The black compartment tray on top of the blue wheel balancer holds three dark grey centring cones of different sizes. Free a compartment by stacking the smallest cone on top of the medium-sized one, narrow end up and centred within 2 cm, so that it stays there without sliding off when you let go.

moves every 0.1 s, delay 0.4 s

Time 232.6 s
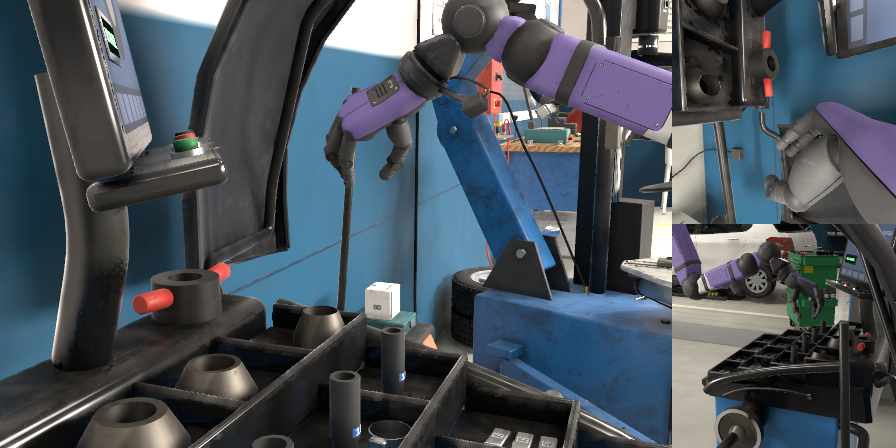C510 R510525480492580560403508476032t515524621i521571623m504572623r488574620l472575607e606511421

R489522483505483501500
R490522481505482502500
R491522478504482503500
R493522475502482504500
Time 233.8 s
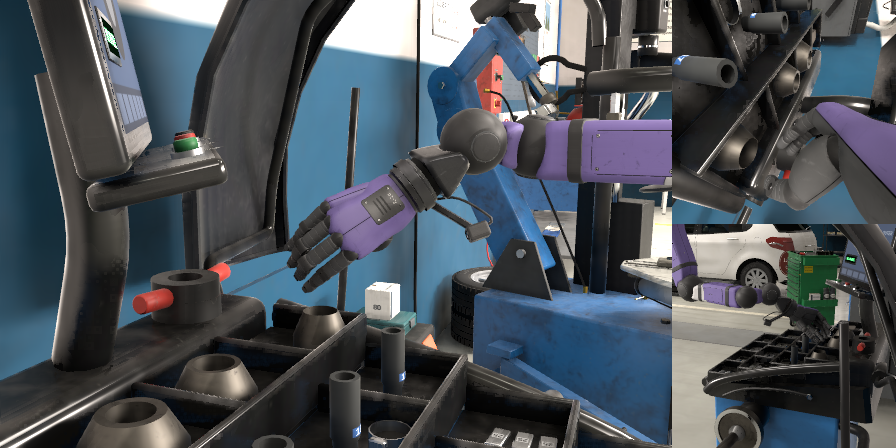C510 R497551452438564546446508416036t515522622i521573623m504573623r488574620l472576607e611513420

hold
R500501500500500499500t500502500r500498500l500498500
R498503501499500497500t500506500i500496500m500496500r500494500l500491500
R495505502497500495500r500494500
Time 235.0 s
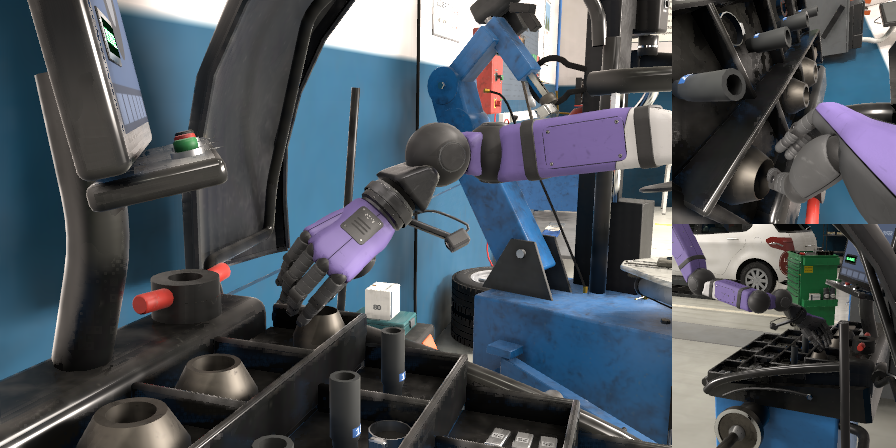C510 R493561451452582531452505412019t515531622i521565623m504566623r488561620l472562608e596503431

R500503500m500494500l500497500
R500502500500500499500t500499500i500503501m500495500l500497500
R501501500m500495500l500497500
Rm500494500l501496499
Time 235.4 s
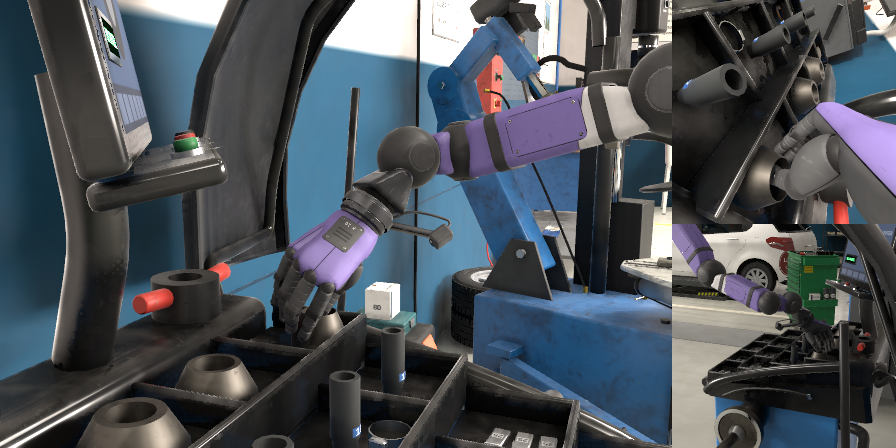C510 R492565451461589525452504412013t515533622i521561622m504560623r488553619l472559608e589496435

Rt501511497i500495499m500497499r500502500l501499500
Rt503523491i499487497m500495497r500501500
Rt504532484i499481494m501493495
Rt503528486i499481494
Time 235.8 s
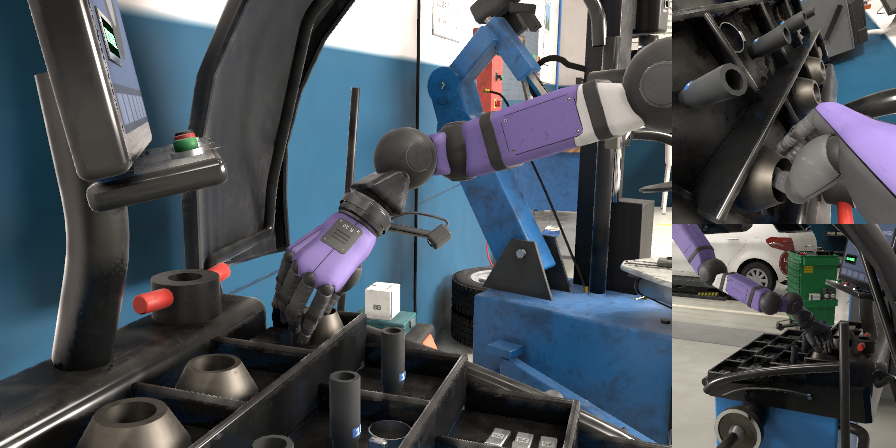C510 R493565451462589525452504412012t515532622i521563623m504554623r488552619l472555607e589496436

Rm501491496r500499500l500499500
Ri499482494l500498500
Rm500490495
hold
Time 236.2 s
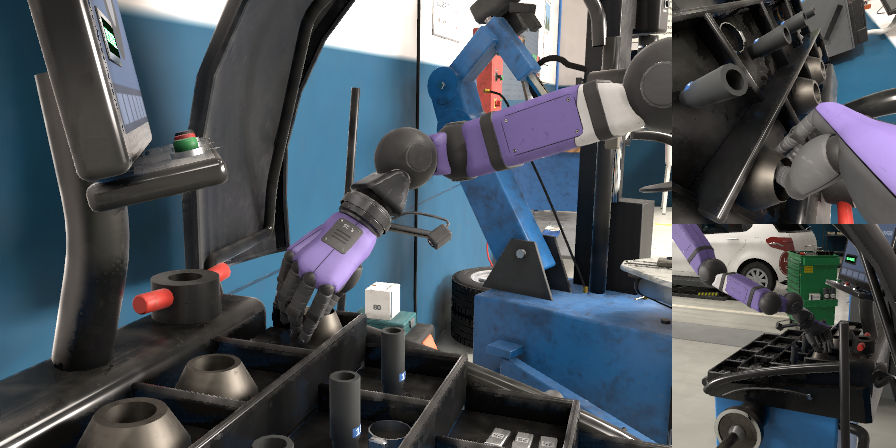C510 R493565451462589525452504412002t516539620i521560622m505553622r488553619l473555607e589496436

hold
R499497499
R498493499500499500500
R496487498
R494482497500498500500
R493477492500498500500
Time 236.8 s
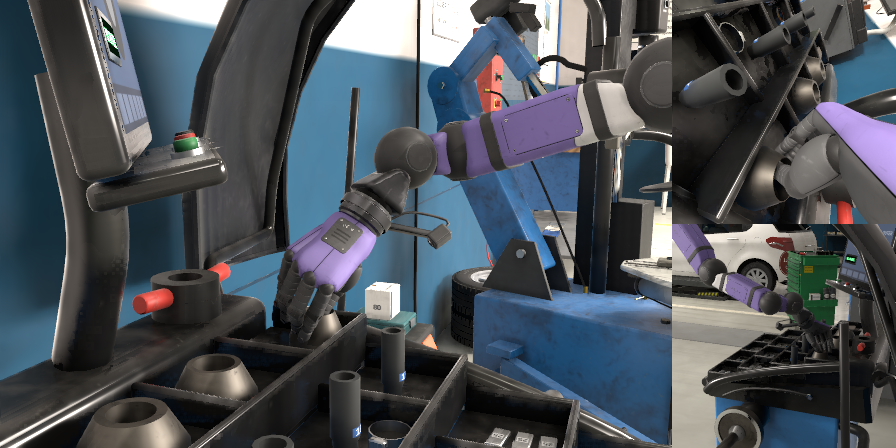C510 R493565451462589525452504412001t517539621i520559622m505552622r488552619l473553607e589496436

R491474489501498501500t500526486
R489475481501497501500
R486479474501496501500
R485485468500496501500
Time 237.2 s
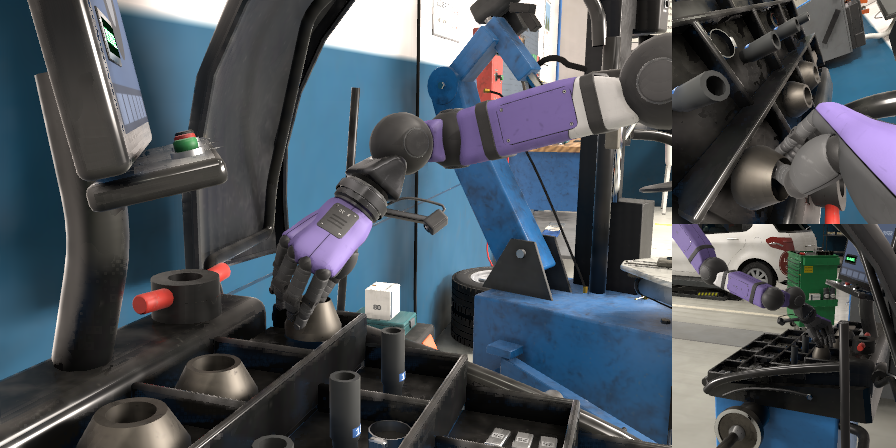C510 R490558449461589524455504411001t517539621i520559622m506552622r488552619l473553607e587495436

R486492465500496501500
R487497464501497501500
R486498463501497501500
R487500463500496501500
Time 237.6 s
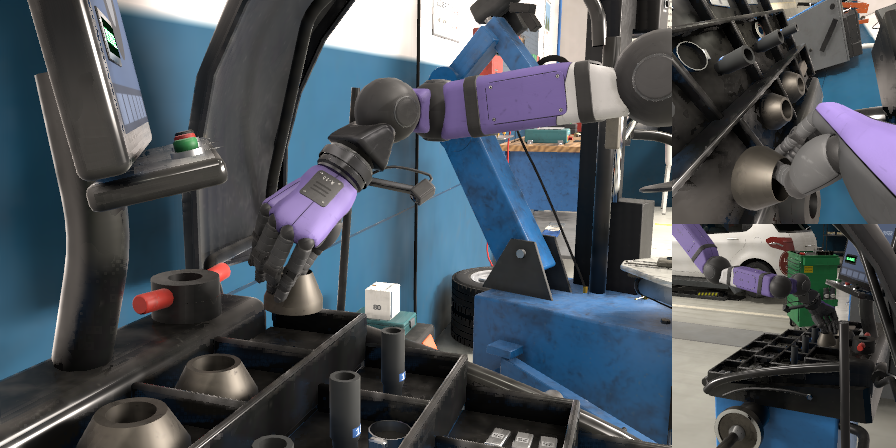C510 R485549438458588523459504409001t517539621i520559622m506552622r488552619l473553607e584494432

R486499465500496501500
R489499468501497501500
R490499472501497501500t499526486m499489494
R493500480
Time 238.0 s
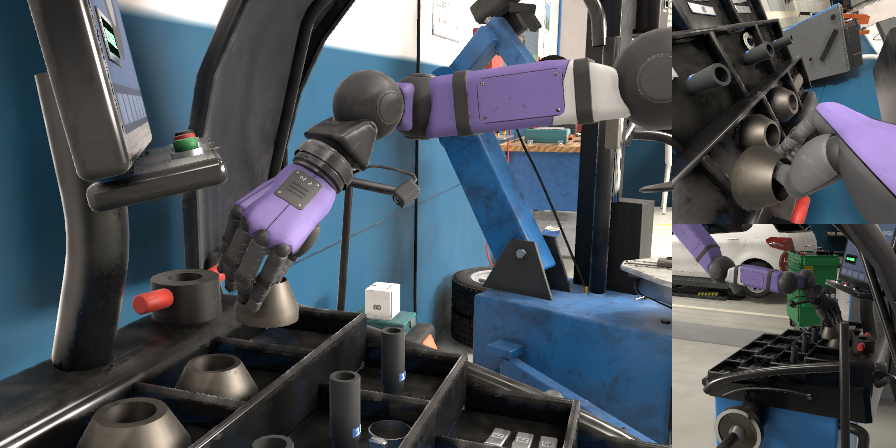C510 R478548422456587521464504407001t517539621i520559622m506552622r488552619l473553607e581494425

R495498487
R498499494m503492496
hold
hold
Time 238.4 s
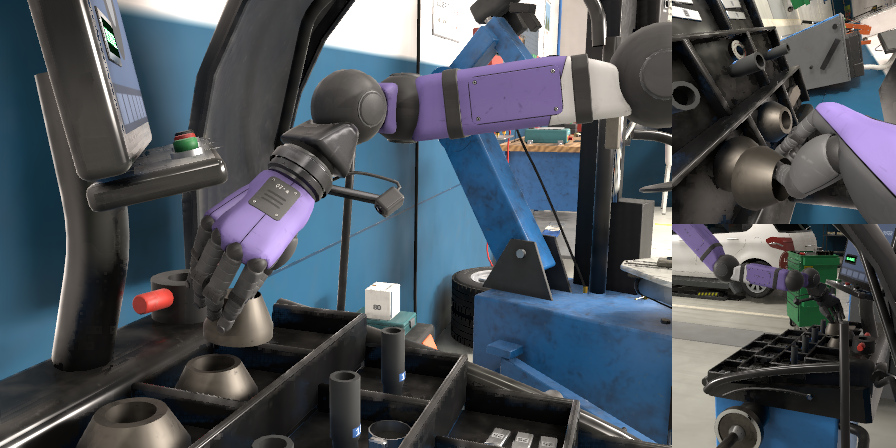C510 R474548410454587520468505405000t516540621i520559622m502551622r488552619l473553607e578494419

hold
R497502499
R493505498t498525486m501491495
R491506497500499499500
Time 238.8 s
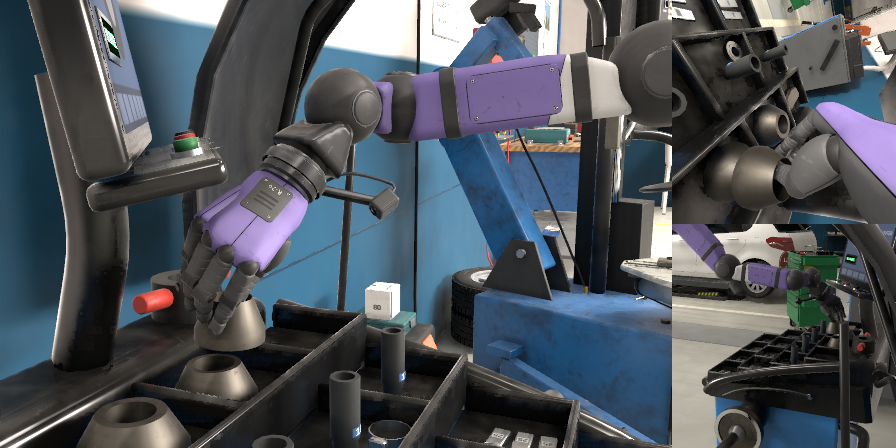C510 R473548409454587520468505405001t516540621i520559622m503552622r488552619l473553607e577494419

R490507498
R493508499500500499500
R497508500
R499505500
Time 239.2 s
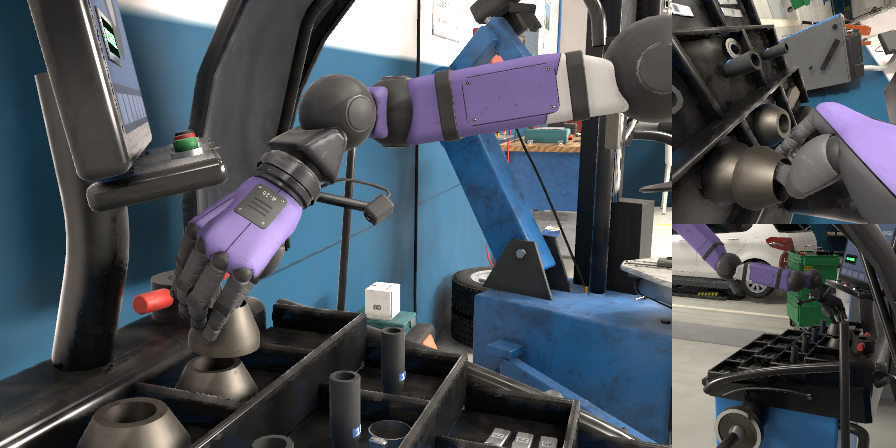C510 R471550408455587519468505405001t516540621i520559622m503552622r488552619l473553607e575491419

R499503500500500500500
hold
hold
Rt497525487m502490495
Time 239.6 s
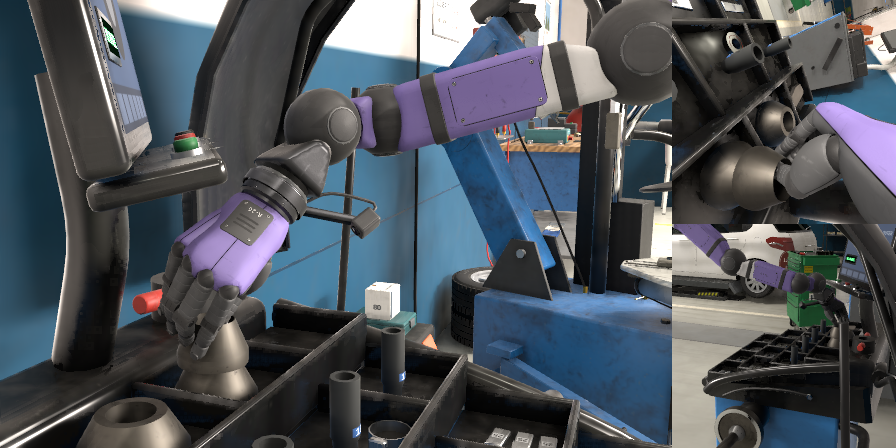C510 R469554408456588519468505405001t516540621i520559622m503552622r488552619l473553607e572488419

hold
Rt497519490i500488496m502493496
Rt499507497i500496499m501497499
R500498500t501499500i500501500m500501500r500501500l500501500
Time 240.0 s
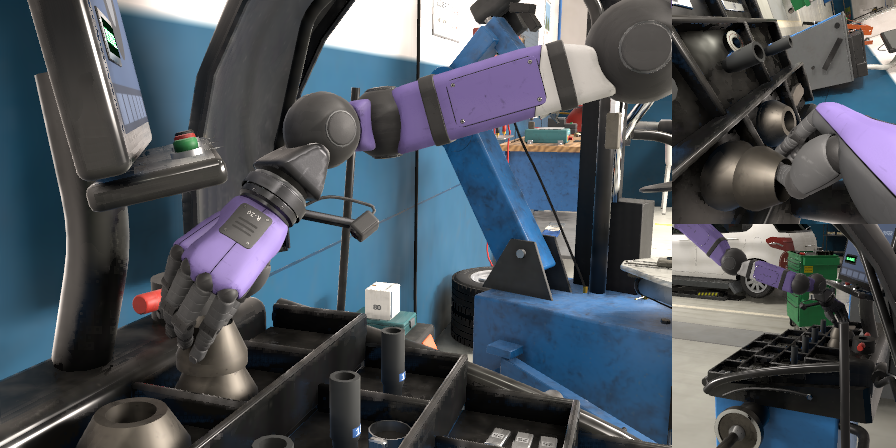C510 R469554408456588519468504405001t515540621i520559622m503552622r488552619l473553607e572488419

Rt500498500i500502501m499502500r500503500l500502500
R500497500t500497500i500503501m500503500r500504500l500504501
R500496500500500502500t500496500i500504501m500504500r500505500l500505501
R500494500501500504500t500489500i500511500m500515500r500513500l500512501
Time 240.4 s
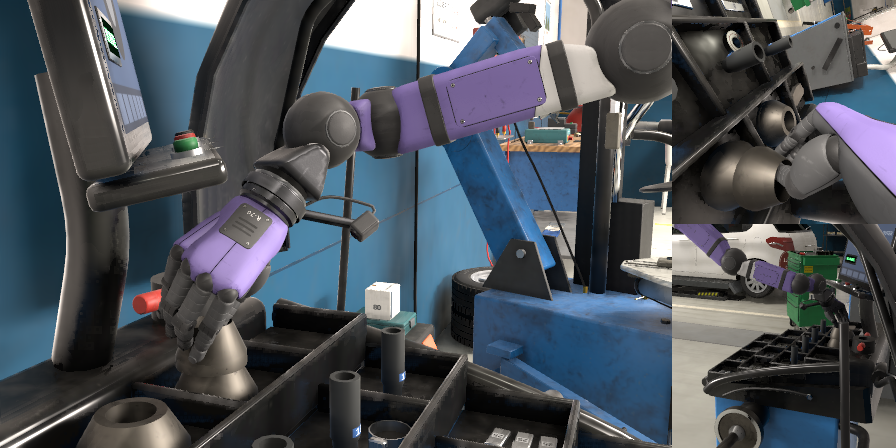C510 R469554408456588519468504405003t516538621i520560622m503553623r488552619l473553607e572488419

R503489499503500508500t500485501i501514500m501514500r500517500l500516500
R505483498505500511500i501509500m501515500
R512482495506500514500m501509500r500510500l501509499
R518482492506500516500l500507499
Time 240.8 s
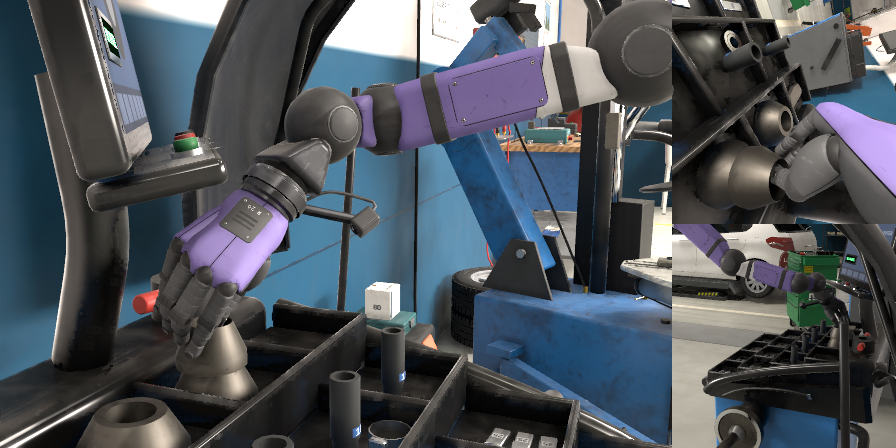C510 R469552408453586520468504405015t516533621i520566623m502559623r488559619l473560608e574490418

R531487487506500515500
R539490484506500514500
R544494482505500512500
R543497483504500510500
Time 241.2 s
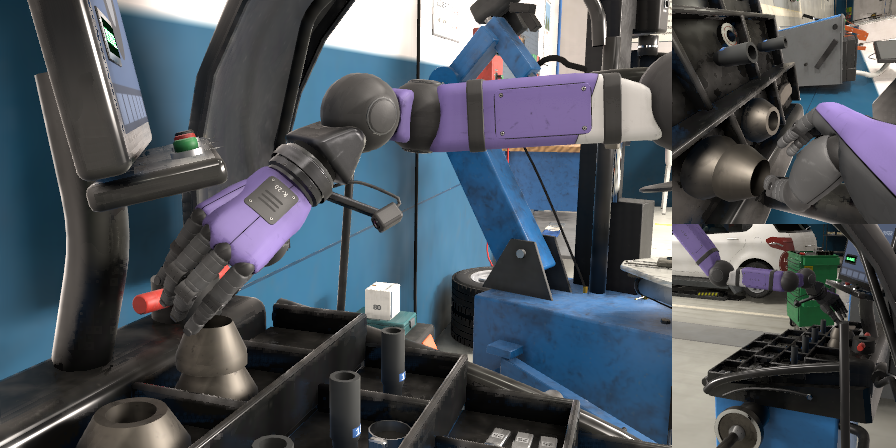C510 R473544406437573526467506406039t515521622i521575623m503574623r487575619l473575608e589504413

R534498486503500507500
R524499491
R512500495501500502500
R504501498500500501500
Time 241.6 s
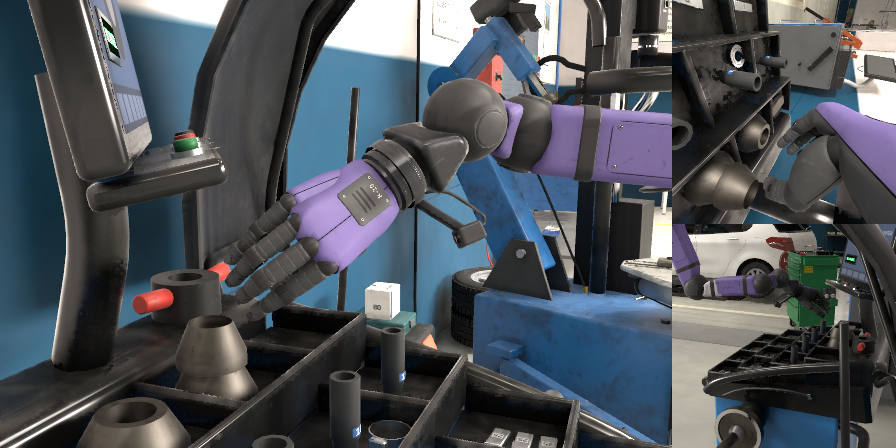C510 R490540399426559531466507406039t515521622i521575623m503575623r487576619l473578607e613516405

hold
hold
hold
hold
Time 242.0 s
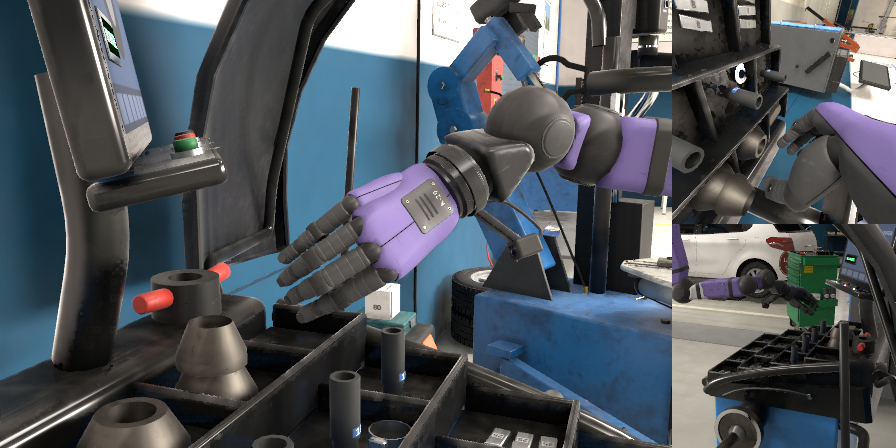C510 R497540396424556532466507406039t515521622i521575623m503575623r487576619l473578607e622518403

hold
hold
hold
Rm501500500
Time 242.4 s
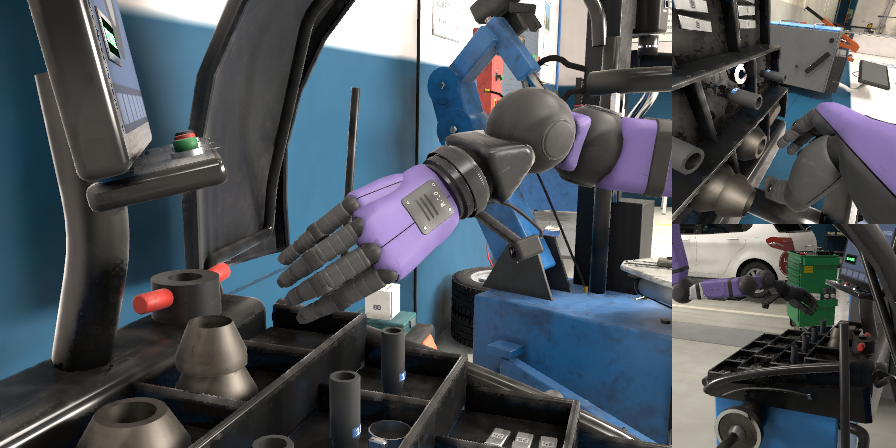C510 R497540396424556532466507406039t515521622i521575623m503575623r487576619l473578607e621518403

hold
hold
hold
hold
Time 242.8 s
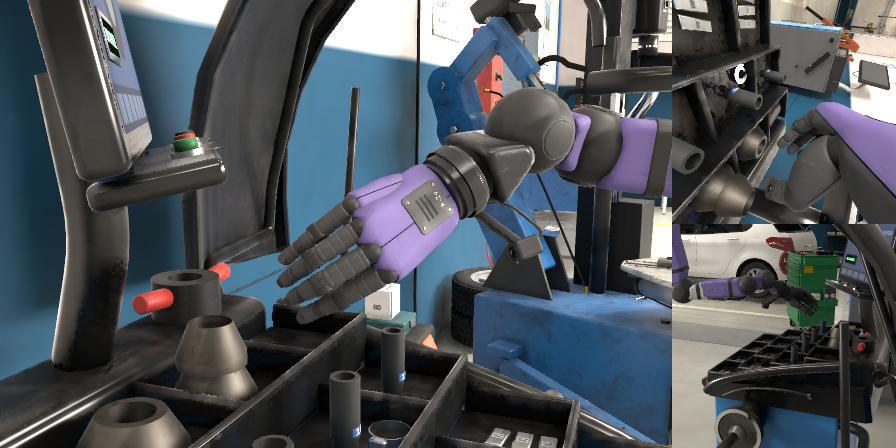C510 R497540396424556532466507406039t515520622i521575623m504575623r487576619l473578607e621518403

done
